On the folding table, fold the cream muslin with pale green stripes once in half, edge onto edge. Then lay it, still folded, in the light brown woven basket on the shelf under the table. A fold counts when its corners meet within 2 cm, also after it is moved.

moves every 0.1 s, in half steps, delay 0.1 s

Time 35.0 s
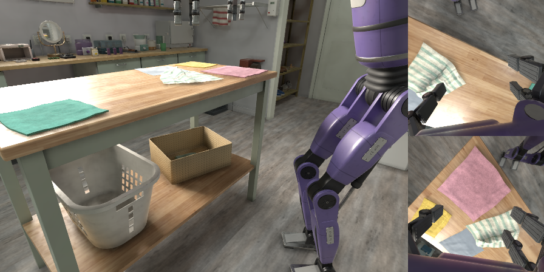C524 R536492571500600500493500400128e614415599 L487499468500600500493500400128e523438392

hold
R500510500e493482491 L500512500e496516500
R500530500499500497500e485458475 L500532500499500497500e489546498
R498544499e478462466 L503550499e481570496
R497546498e482478468 L501550498e481574493
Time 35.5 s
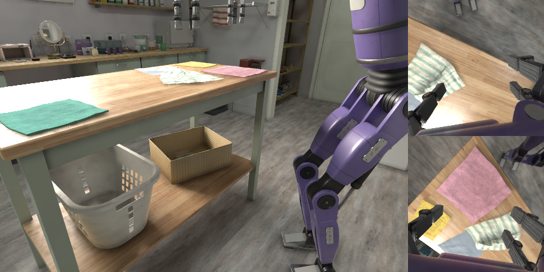C524 R536499571502600500493500400128e611410595 L488506468502600500493500400128e521447392

R497532501e495492474 L497532501e483560493
R502518501501500503500e502500480 L499514502501500503500e487544495
R502504501501500503500e508502491 L500498500501500503500e495524497
Re504502500
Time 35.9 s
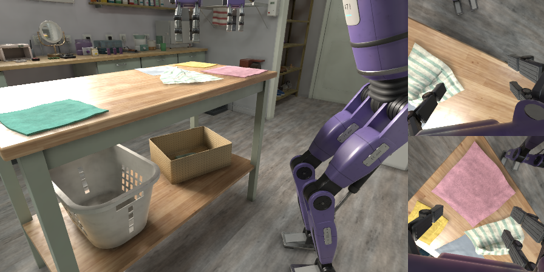C524 R536504571500600500493500400128e611409590 L488510468500600500493500400128e518457390

hold
hold
hold
L497502505498490499500
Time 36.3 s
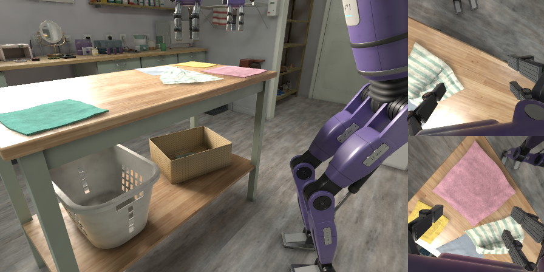C524 R536504571500600500493500400128e611410591 L487510468500600500493500400128e518457390

R501500498 L494504510497478498495
L488506521494462499500
L482508531492444498489
L476510541490426494500
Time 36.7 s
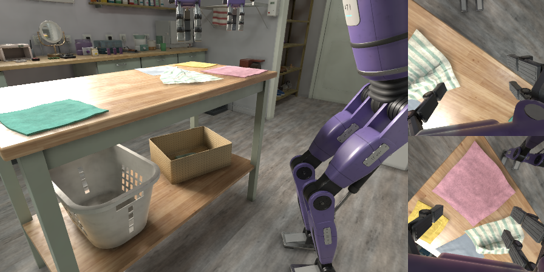C524 R536503570500600500493500400128e611410591 L485511473502600496522496403117e516457398

L474512545488414493495
L473512547488410493500
L472514548491410492495
L472514548492410490500
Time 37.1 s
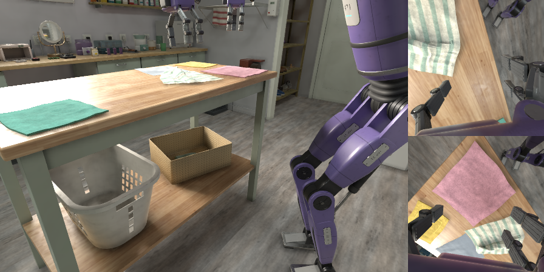C524 R536504571500600500493500400128e611410591 L479514483514599493578484439106e515458416

L472514548494410490494
L472516548497410489500
L472516548498410487495
L471516550502410489500
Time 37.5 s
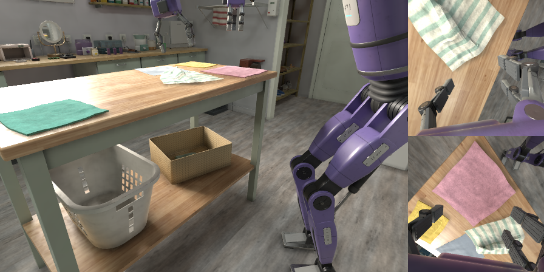C524 R536504571500600500493500400128e611410591 L472517494527596503596473504095e516460433

L471518550503410490494
L469518549506410490500
L466518550510410492495
L466520550511408493500
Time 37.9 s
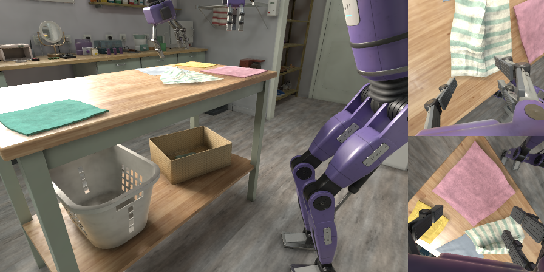C524 R536504571500600500493500400128e611410591 L466521505525594525569465563083e518462439

L466520550513408494497
L464518549515410497500
L466518550517410499500
L467520548516408500500e500540456
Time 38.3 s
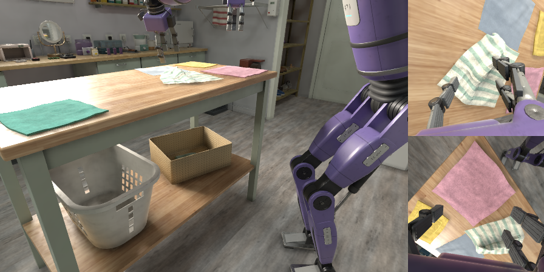C524 R536504570500600500493500400128e611410591 L458525516504590544511455589080e517469430

L467520548517410503500
L468520546517412507500
L470518543514418508497
L478516538513432505500
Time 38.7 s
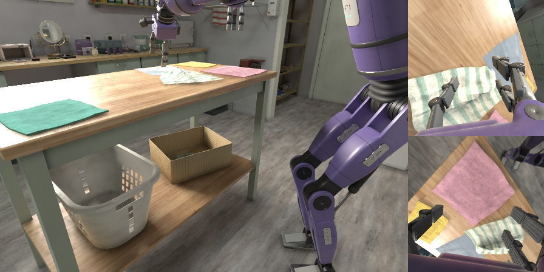C524 R536503570500600500493500400128e611410591 L451530526470584544456446572080e518474429

L480510530510446506500
L486508520507464504500
L491504511505478503500
hold
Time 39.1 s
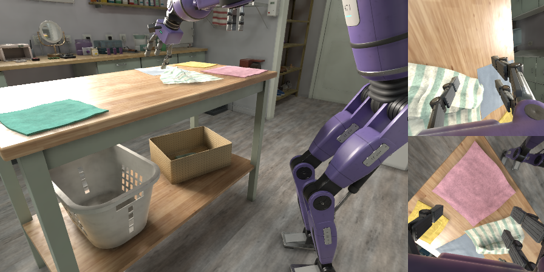C524 R536504571500600500493500400128e611410591 L448532531455581538437442552077e519475436

hold
L502500501499500502500
hold
hold
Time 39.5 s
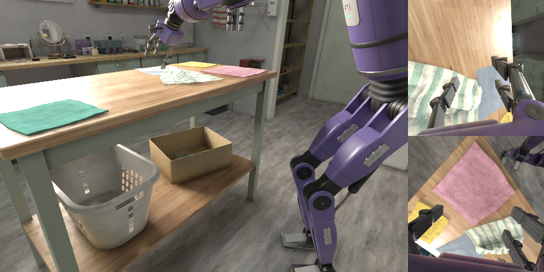C524 R536504571500600500493500400128e611410591 L448532531454581537437441551077e519475436

L498506508
L497514517
L497526524
L497534524500500500500
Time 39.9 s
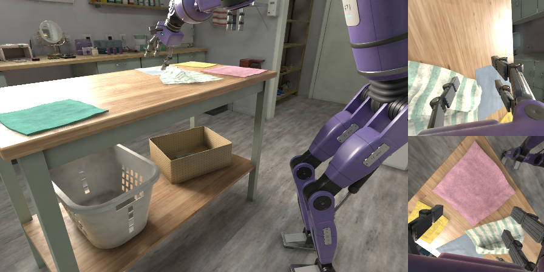C524 R536504570500600500493500400128e611410591 L448535534454581537437441551077e521476441

L498532515
L500524504
L500516500
L501510498
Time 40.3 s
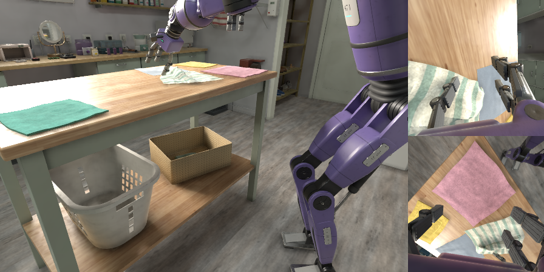C524 R536504570500600500493500400128e611410591 L447541536454581537438441551077e523479445

hold
hold
L500500500
hold
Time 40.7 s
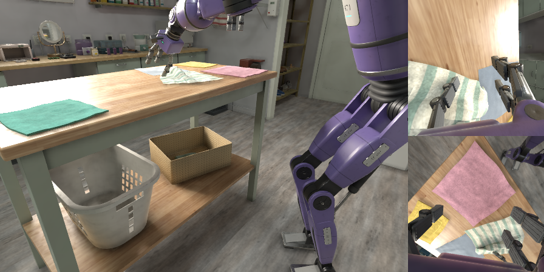C524 R536504570500600500493500400128e611410591 L447542536454581537438441551077e523479444

hold
L499504502501500498500
L499506502
L500506500
L500506500
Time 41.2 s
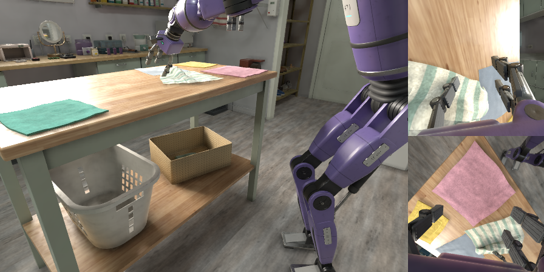C524 R536504571500600500493500400128e611410591 L447542536455581537437441551077e523480445

L495508497500498500500
L485506494
L471504490500496500500
L461504487500492500500
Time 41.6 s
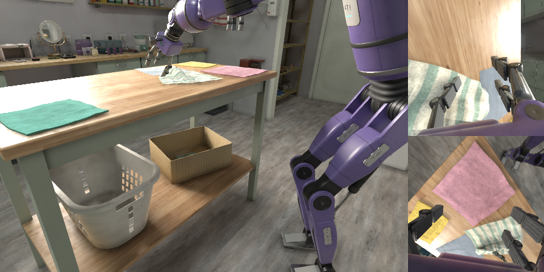C524 R536504571500600500493500400128e611410591 L445543535455581537436442550077e524479447

L459504483500492500500
L458504480499492502500
L462504473499490502500
L469504466500488500500
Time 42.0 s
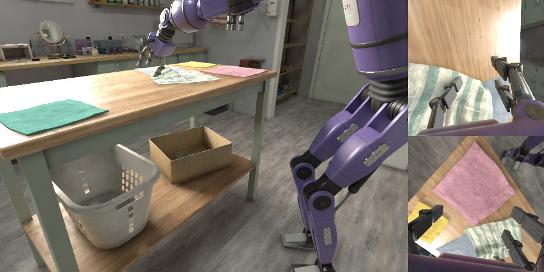C524 R536504570500600500493500400128e611410591 L436544531453581534433442546076e527477454

L478504455500488500500
L491504448499488502500
L501506443499488502500
L507506441500488500500
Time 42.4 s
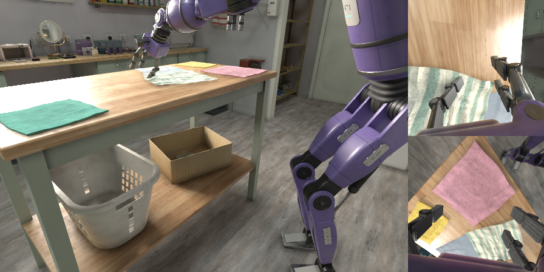C524 R536504571500600500493500400128e611410591 L433545521449581529429442540075e522479442

L508508442500488500500
L510506443500490500500
L511506442500490500500
L511506442501488498500
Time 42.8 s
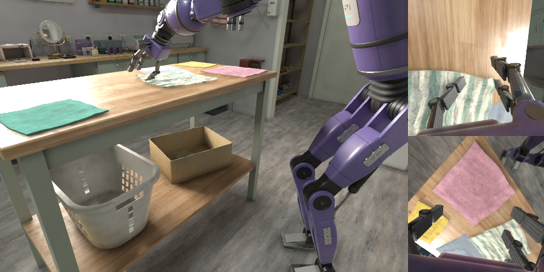C524 R536504571500600500493500400128e611410591 L435545508446581524426441533075e519481426

L511508442499488497500
L510506443498490499500
L510506443500490500500
L508506442500488500500
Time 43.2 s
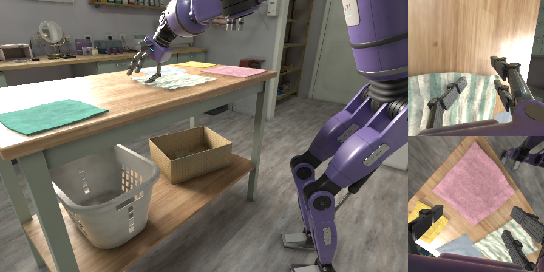C524 R536504571500600500493500400128e611410591 L437547495445581520424441527074e519483413

L508508447500488500500
L508508456498490499500
L505508468498494499500
L502506480
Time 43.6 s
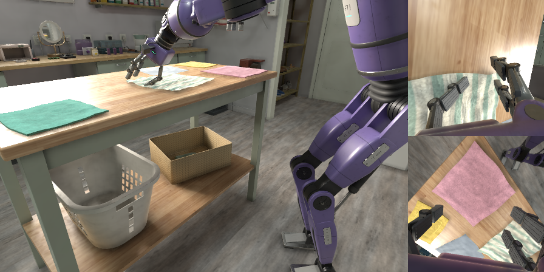C524 R536504570500600500493500400128e611410591 L439548484443581515422441521073e520484405

L501504491500498500500
hold
hold
R491502495500508500500 L500496500
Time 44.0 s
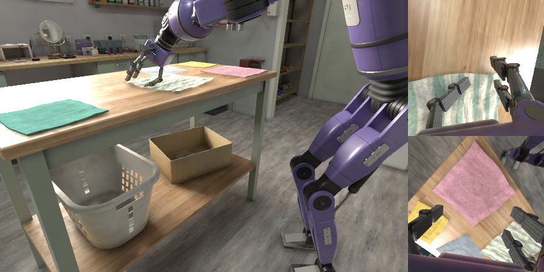C524 R536504570500600500493500400128e611410591 L439548482443581515421441520073e521484404

R480504486500518500491 L500490500
R468508479500528500500 L499482502
R460508474500536500500 L499476502
R455510471500542500500e452670550 L499472502499500497500
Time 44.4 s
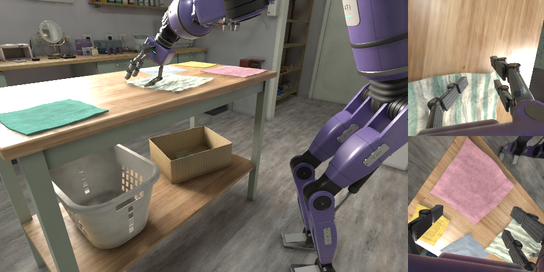C524 R532504568500600500480500402128e608418595 L440546482443581514421441520074e520483404

R444516465499552502482e432658525 L503470502499502495500
R431518452500558500479 L504466500498504492500
R424524444501566498500 L510472499492508482500
R416526439502574501491 L513470501487512471500
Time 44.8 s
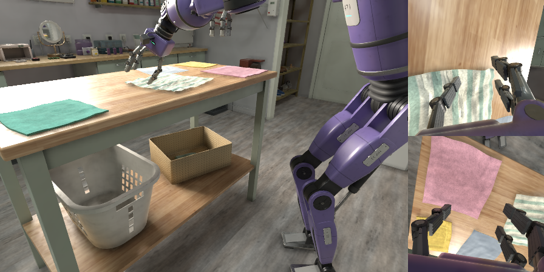C524 R518508558501600500439500421097e587458599 L441539482448584514419446523077e519477404

R413534439502580501500 L522476506486514464500
R412538441499580502490 L524482507486514461500
R414542440499578502500 L523486504485514463500
R416546441501578503500 L523488504486514464500
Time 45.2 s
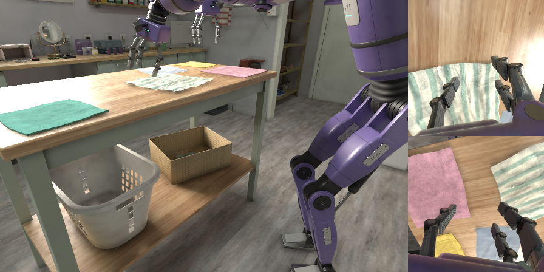C524 R499515545501600500404501470080e566473587 L445534483474596509411472536077e516470416

R420548443501574503500 L521490503489514468500
R424548448501568503500 L517492503489512475500
R433544456501560503500 L513494501491508483500
R447536464501548503500 L509496501495504488500
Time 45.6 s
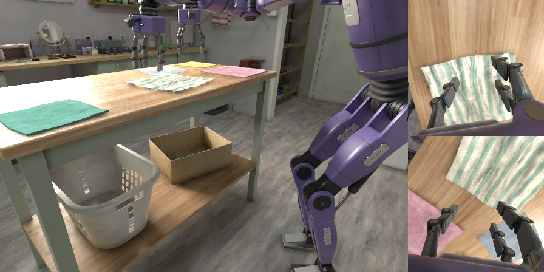C524 R481526533501600500403501525080e551481573 L449532484496600502412496547077e516466430

R463526476501534503500 L504498500497502494500
R476516486499522502500 L502498501
R487508495499512502500
hold
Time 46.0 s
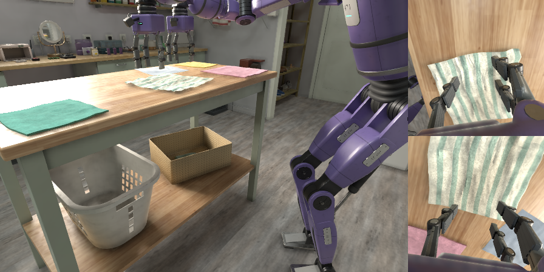C524 R474531528501600500412501547080e547484567 L450531484501600500412500548077e517465433

R500500500
hold
hold
R500510500 L500510500
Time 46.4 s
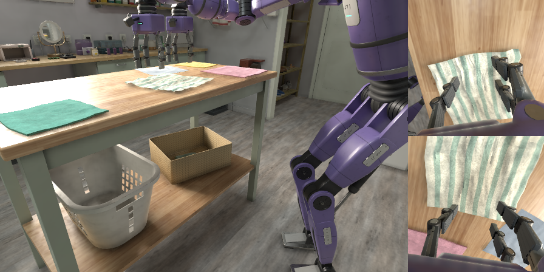C524 R474531528500600500412500548080e547484567 L450531484500600500412500548077e517465433

R502526501 L497526501
R502548504500502500500e508514502 L496546502500502500500
R501564503 L494564506
R501562503500502500500 L495562504499502502500
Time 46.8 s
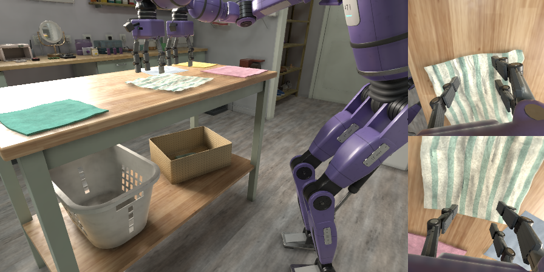C524 R474538528500600500413500548080e548487567 L450539484501600500413500549077e519469438

R502544501 L499542502
R500524500 L498524499
R501514498 L500514500
R500508500
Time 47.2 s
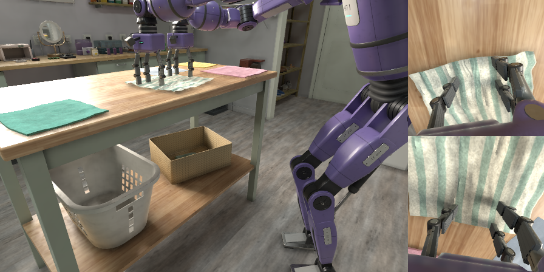C524 R474547528500600500413500549080e549490566 L449547485500600500413500549077e520472441

L500502500500500500500
hold
hold
hold
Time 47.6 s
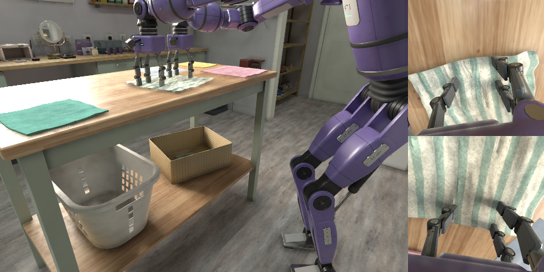C524 R474548528500600500413500549080e549490566 L449548485500600500413500549077e520472441

R500502500 L499502502
R500506500 L497504501
R500508500 L500506500
R500506500 L500506500
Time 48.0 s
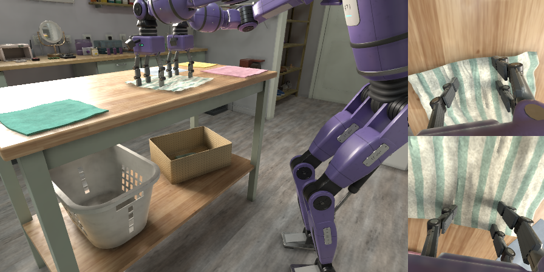C524 R474549528500600500413500549080e549491566 L449549485500600500413500549077e521472442

R503508499500500500497 L500508500
R502508501500500500508 L500510500
hold
hold
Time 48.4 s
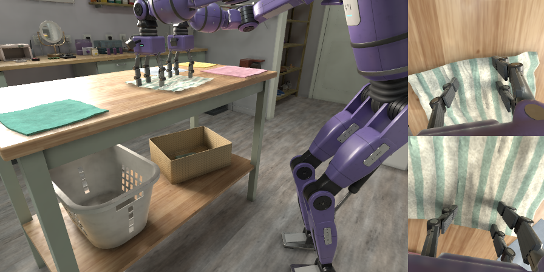C524 R474549528499600500413499549080e550491566 L449549485500600500413500549078e521472443

hold
R499508502500500500490
R499508502500500500490
R499508502500500500490
hold
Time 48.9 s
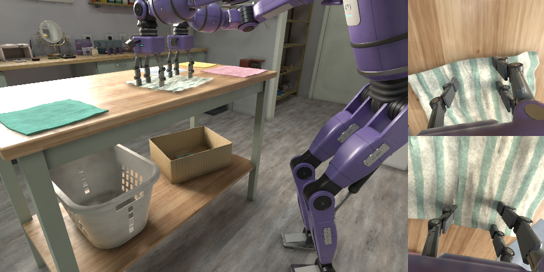C524 R474548528499600500413500549077e550491566 L449549485500600500413500549078e521472443

R499510502500502500506
hold
hold
hold
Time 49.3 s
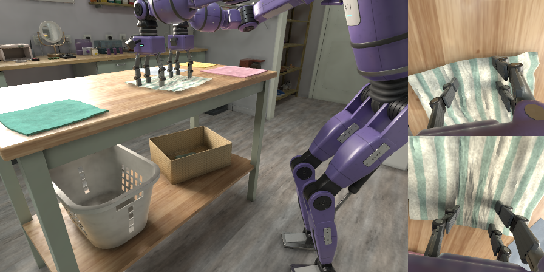C524 R474549528499600500413500550079e550491566 L449549485500600500413500549078e521472443

R500508500500500500497 L500510500500500500497
L500508500500500500496
L500508500500500500508
hold
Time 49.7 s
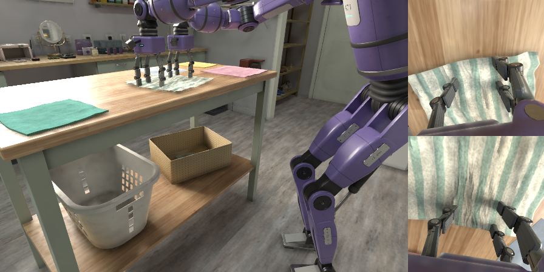C524 R474549528499600500413499550078e550491566 L449548485500600500413500549074e521472442

R499508502500500500497
hold
R499510502
hold
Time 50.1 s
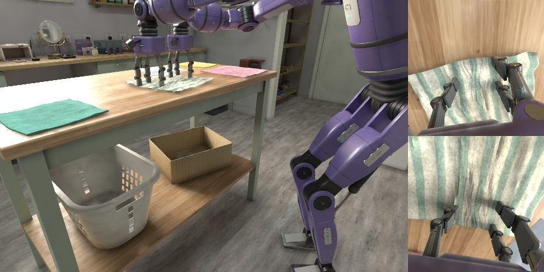C524 R474548528499600500413500549074e550491566 L449549485500600500413500549076e521473442

L500510500501500498497
R499508502
L500508500
hold
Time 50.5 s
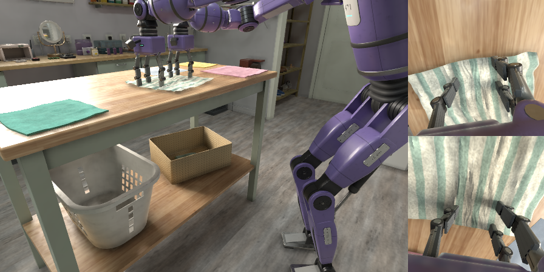C524 R474548528499600500413500549074e550491566 L449549485500600500413500549076e521472443

R499510502 L500510500
hold
R499508502500500500497 L500510500498500499497
hold
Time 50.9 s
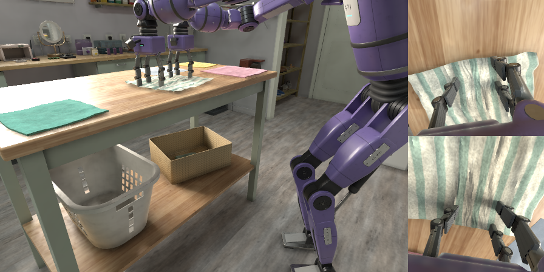C524 R474548528499600500413500549074e550491566 L449548485500600500413500549071e521472444

hold
R500510500
L501510498
R499510502
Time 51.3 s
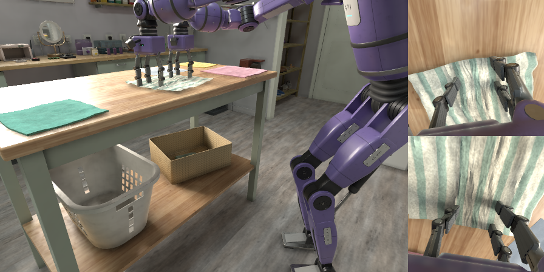C524 R474548528499600500413499549071e550491566 L449548485500600500413500549071e521472444

R499510502501500498497 L501510498500500500497
R499508502 L501510498500500500508
R500510500500500500500
hold
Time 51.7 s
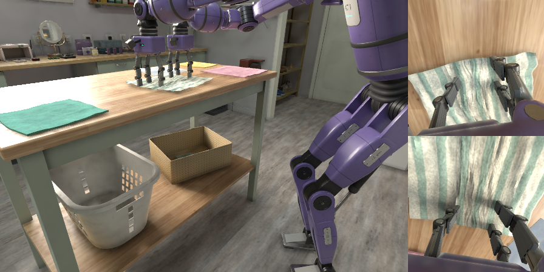C524 R474548528500600500413500549069e549491566 L449548485500600500413500549071e521472442

L501508498
R500508500 L500510500500500500490
R500508500500500500497 L500510500501500498497
hold
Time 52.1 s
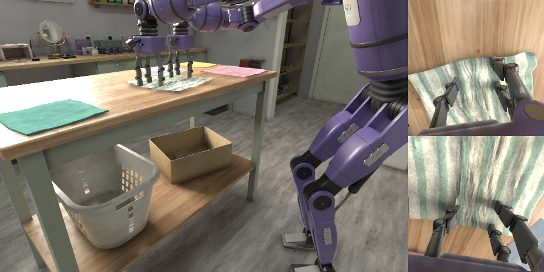C524 R474548528500600500413500549069e550491566 L449548485500600500413500549069e521472442

L500508500
hold
R500510500 L501510498
R499510502
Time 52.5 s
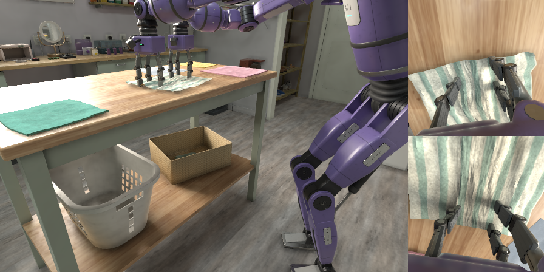C524 R474548528499600500413500549066e550491566 L449548485500600500413500549066e521472442

R499510502500500500497 L500510500498500499497
hold
hold
R500508500
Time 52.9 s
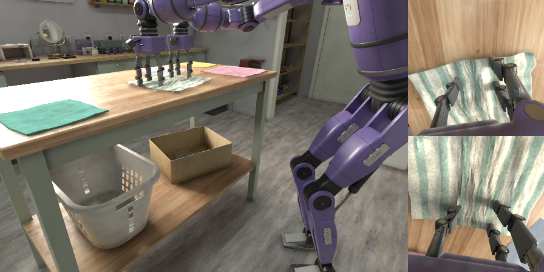C524 R474548528499600500413500549064e550491566 L449548485500600500413500549063e521472443

L501512498
R499510502
R499510502500500500497 L501512498500500500497
R499508502500500500508 L501510498500500500508
L501512498
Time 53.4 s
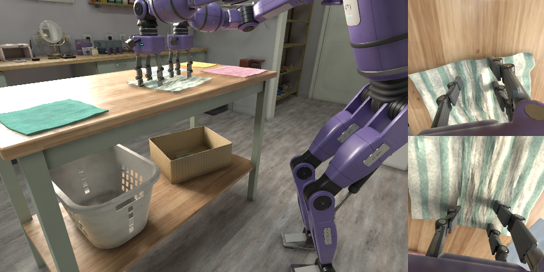C524 R474548528499600500413499549064e550491566 L449548485500600500413500549061e520472442

hold
R500510500500500500490
R500510500500500500490
R499510502501500498497 L500510500499500497497
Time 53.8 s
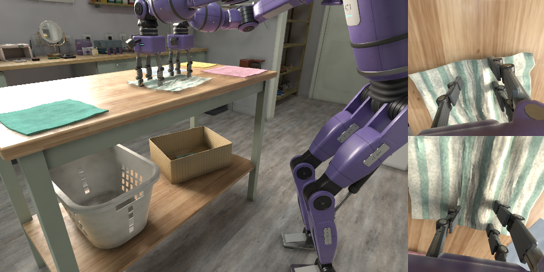C524 R474548528499600500413499549062e550491566 L449548485499600500413499549062e520473441

hold
R502508501500500500500 L501510498500500500500
R502510501
hold
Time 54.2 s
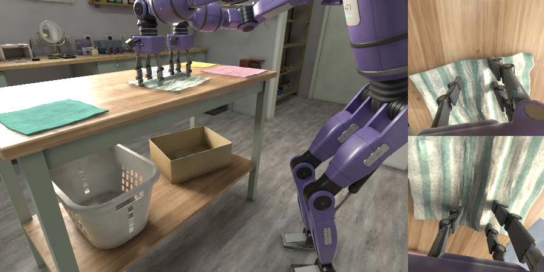C524 R474548528499600500413499549059e550491566 L450548485500600500413500549059e520473441

hold
hold
hold
R499508502
hold
